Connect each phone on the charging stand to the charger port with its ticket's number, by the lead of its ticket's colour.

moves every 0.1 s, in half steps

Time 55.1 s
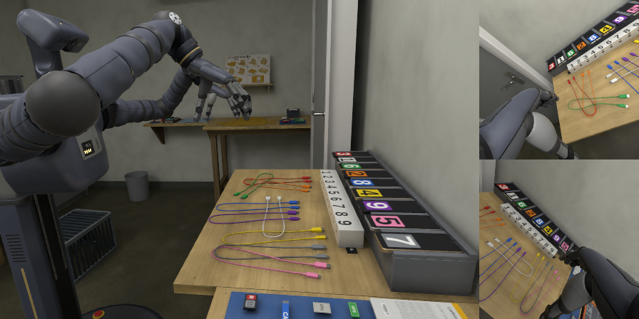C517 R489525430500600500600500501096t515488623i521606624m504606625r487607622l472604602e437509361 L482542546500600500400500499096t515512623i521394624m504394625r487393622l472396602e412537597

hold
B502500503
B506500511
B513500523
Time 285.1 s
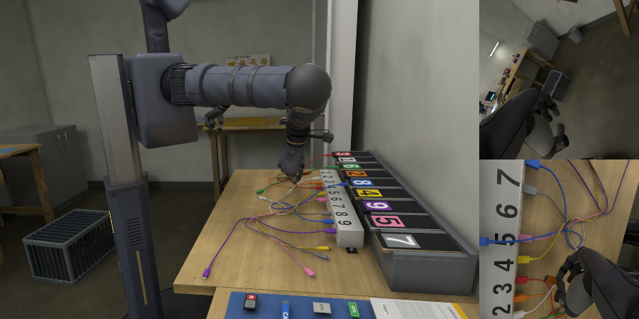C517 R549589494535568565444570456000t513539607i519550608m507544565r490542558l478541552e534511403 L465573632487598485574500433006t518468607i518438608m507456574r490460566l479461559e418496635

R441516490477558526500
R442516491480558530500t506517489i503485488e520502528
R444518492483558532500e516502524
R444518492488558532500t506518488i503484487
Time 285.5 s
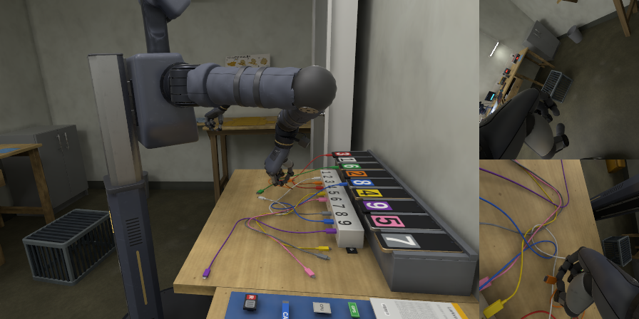C517 R535594490540586533413547483000t514539607i520550608m507545565r490543557l479541552e538512409 L465573632487598485574500433006t518468607i518438608m507456574r490460566l479461559e418496635

R443518489492560533500
R444518488494560534500t507519487i504483486
R446518489498558534500
R445518490503556534500t507520486i504482485
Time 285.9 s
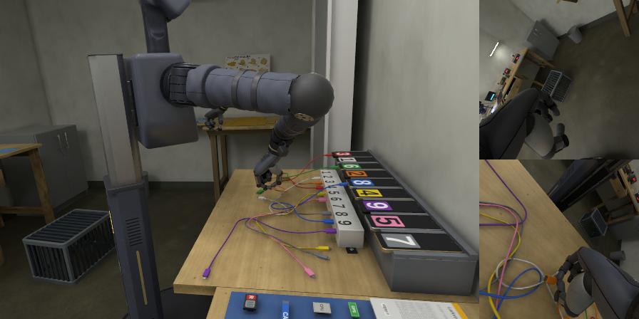C517 R522598488527595515406523523000t513539607i519550608m507545565r490543557l479541552e537516407 L465573632487598485574500433006t518468607i518438608m507456574r490460566l479461559e418496635

R446516489508556533500
R452518487510554529500t507521485i505481484
R461526491510546522500
R471532494507540516500t507522484i505481483
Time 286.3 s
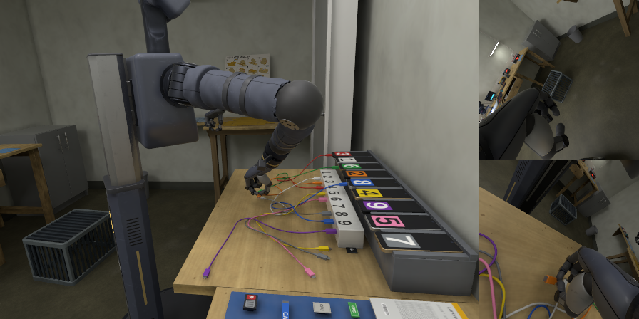C517 R512603485513598514419503558000t513539607i519550608m507545565r490543557l479541552e529518398 L465573632487598485574500433006t518468607i518438608m507456574r490460566l479461559e418496635

R484538495505532508500i505480483
R494536499503522502500e498506499
R497522501502512501500t506516489i503487488m500500502r500499501l500500501
Rt505503496i500502496m499499505r500498504l501498503
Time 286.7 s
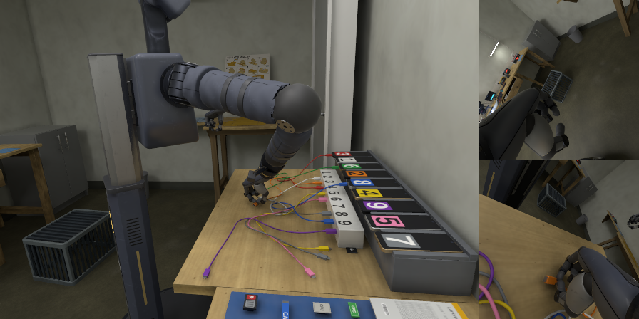C517 R511609485513598514428500569000t513539607i519550608m507544565r490542558l479541552e528520397 L465573632487598485574500433006t518468607i518438608m507456574r490460566l479461559e418496635

Rt504493499i498512499m500497506r500498507l500499504
Rt504490501i498514500m500500507r500499506l500499503
Rt503489502r500500504
Rt501495501i499504501m500500502r500500502l500500502
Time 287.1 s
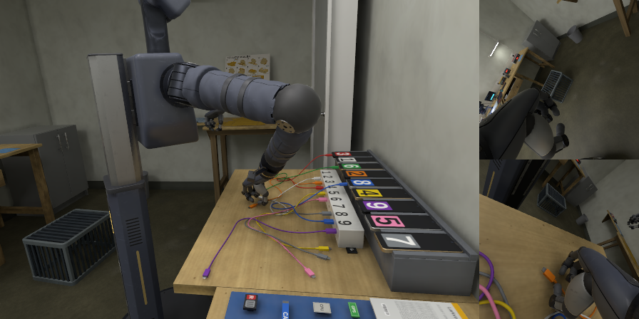C517 R511609485513598514428500569010t518529607i518564607m507544573r490540565l478540556e528520397 L465573632487598485574500433006t518468607i518438608m507456574r490460566l479461559e418496635

Rt500499500m499500501
R502498501t499501499i500499500l500500502
R502488501
R502476501t500501500
R508464507l501500501
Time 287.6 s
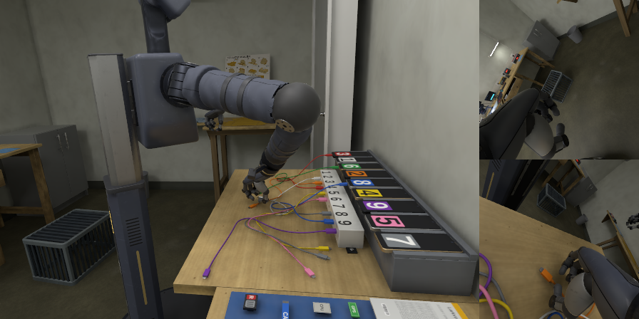C517 R511607485513598514428500569009t517530606i518564608m506543574r490540566l478540559e527519396 L465573632487598485574500433006t518468607i518438608m507456574r490460566l479461559e418496635

R512456514
R514464515
R512476514
R508488510
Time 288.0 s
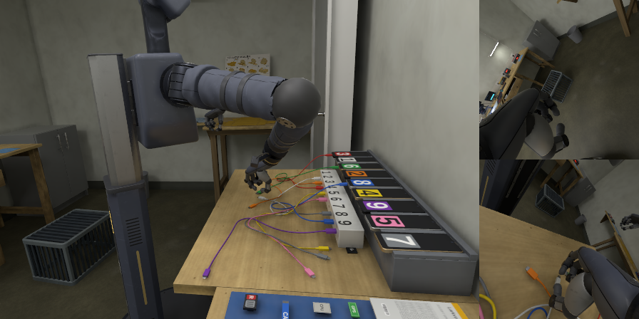C517 R514599488513598514428500569008t518530607i518564608m506543574r490540566l479540559e528517396 L465573632487598485574500433006t518468607i518438608m507456574r490460566l479461559e418496635

R503496502
hold
hold
R495508492500508500500
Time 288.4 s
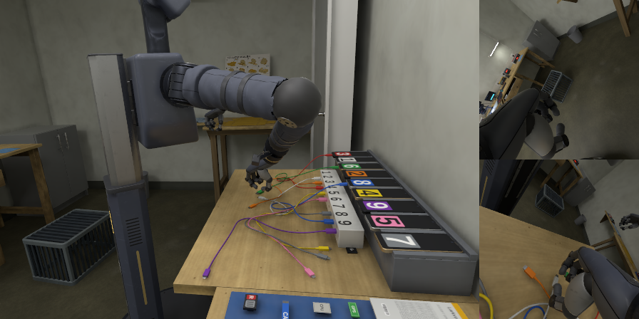C517 R514598489513598514428500569008t518530607i518564608m506543574r490540566l479540559e528517396 L465573632487598485574500433006t518468607i518438608m507456574r490460566l479461559e418496635

R489518484500518500500t500503499i500497499
R485532479500526500500t500500499i500499500
R483540478500528500500t500503499i500496499m500500499r500500499l500500499
R489536484500518500500t500499500i500500501m500500501r500500501l500499500
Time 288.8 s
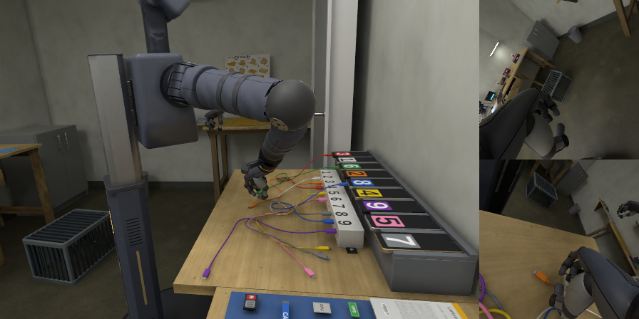C517 R512605484515598511441500581006t518532606i518562607m506543574r490540566l479540559e524518393 L465573632487598485574500433006t518468607i518438608m507456574r490460566l479461559e418496635

R494526494i500501500m500500501
R498520499500502500500t500499501i500501500
R500516500
R500510500r500500499
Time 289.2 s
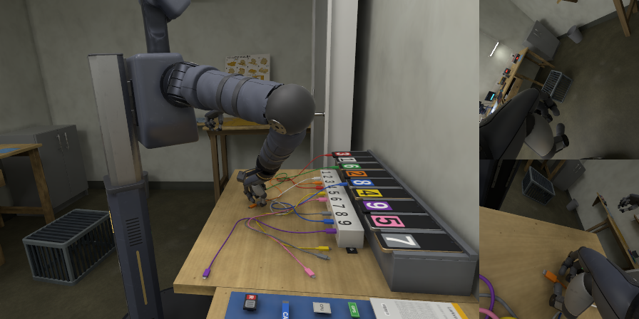C517 R511610484515598511443500582007t518531606i518563608m506543574r490540567l479539559e524520393 L465573632487598485574500433006t518468607i518438608m507456574r490460566l479461559e418496635

hold
hold
Rt500504500i500496500
Rt500505500i501495500
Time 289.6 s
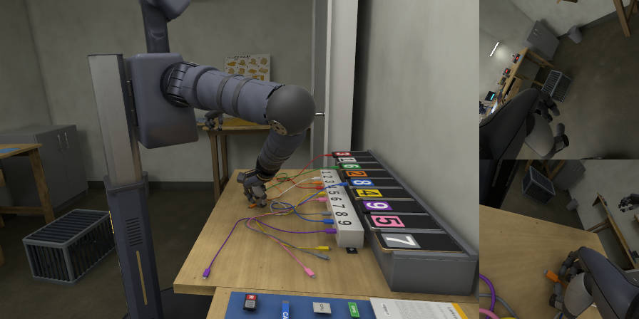C517 R511610484515598511443500582005t518532607i518562608m506543574r490540566l479539559e525520394 L465573632487598485574500433006t518468607i518438608m507456574r490460566l479461559e418496635

Ri501495500
Ri501495500
Ri500495500
Rt500501498i500497498
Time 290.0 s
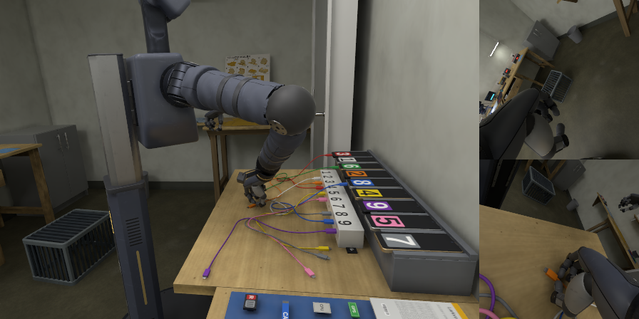C517 R511610484515598511443500582000t518536607i519556608m506543574r490540566l479539559e525520394 L465573632487598485574500433006t518468607i518438608m507456574r490460566l479461559e418496635

Rt501509494i502490494m500500497r500501498l500501498
Rt501512493i502488493r500500497l501500497
Rt501510495i501491495m500500497r500500497l501501497
Rt501511494i500490494m500500497r500500497l501501497
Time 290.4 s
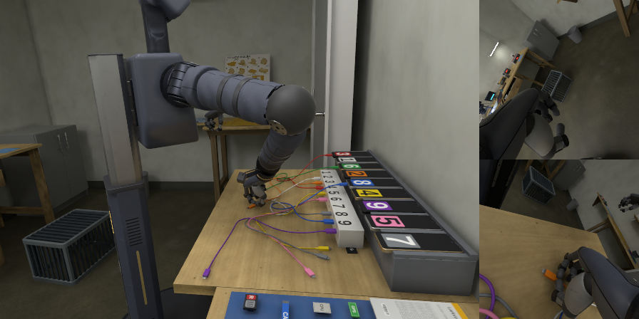C517 R511610484515598511443500582000t518538605i521553607m506543571r490540563l479539557e525520394 L465573632487598485574500433006t518468607i518438608m507456574r490460566l479461559e418496635

Rt502512493i501489493m501500497r500500497
Rt502513493i502488493m501500497r500500497l500500498
Rt502514492i502487492m500500497r500500497l500500498
Rm500500497l500500498
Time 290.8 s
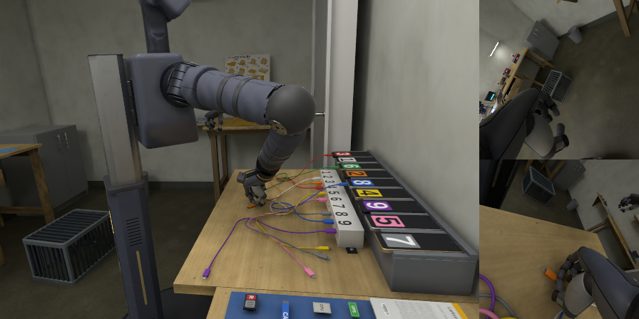C517 R511610484515598511443500582000t517538606i519552607m507543568r490540560l479540554e525520394 L465573632487598485574500433006t518468607i518438608m507456574r490460566l479461559e418496635

Rt502516491i503486491m500500497r500501498l500501498
Ri503485490m500500497r500501498
Rt503517489m500501498l500501499
Rt503517489i504483488r499501499l500501499
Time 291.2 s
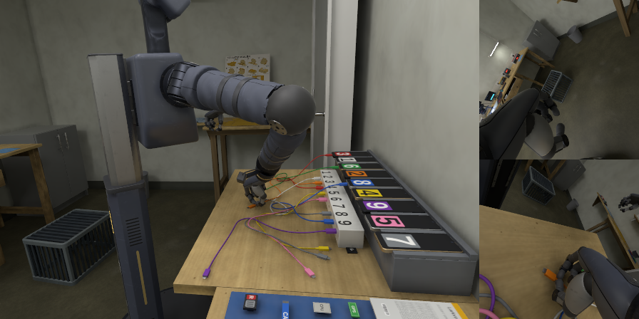C517 R511610484515598511443500582000t517539606i519552608m507543564r490541557l479541552e525520394 L465573632487598485574500433006t518468607i518438608m507456574r490460566l479461559e418496635

Rt503518488m500502499
R502498501t503519488i504482487m500501499r500501499
R505486503t503520487i504482486r500502499
R507470504i505481485
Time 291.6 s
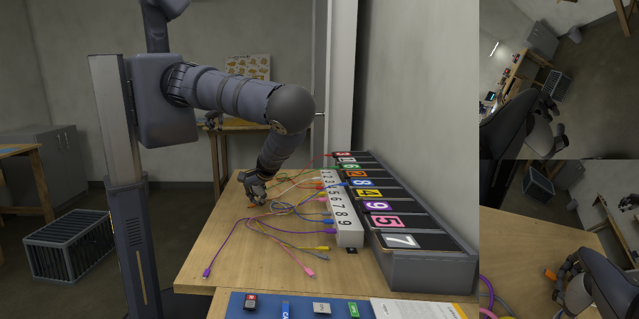C517 R511609484515598511443500582000t517539606i519552609m507545562r490542556l478542551e524520393 L465573632487598485574500433006t518468607i518438608m507456574r490460566l479461559e418496635

R505448503t504521486
R503432502501496498500t504521485i505480484
R512440503501484498500t504522485
R521458503500470500500t504522484i505479483
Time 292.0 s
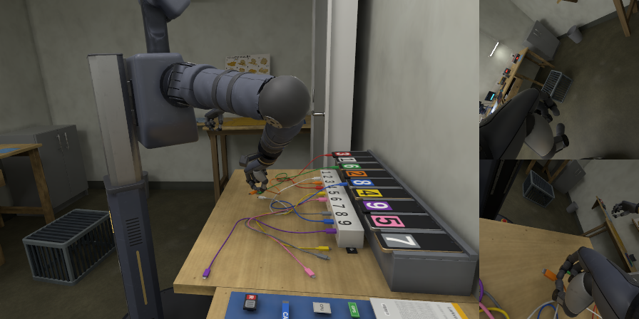C517 R513597485516598512439500579000t517539607i519552609m507545562r490543556l478542551e521515390 L465573632487598485574500433006t518468607i518438608m507456574r490460566l479461559e418496635

R531476507500458500500t504523483i505478482e529492526
R537490508500448500500i506478481
R542494509500444500500t505524482
R539496509500444500500i506477480m500500501
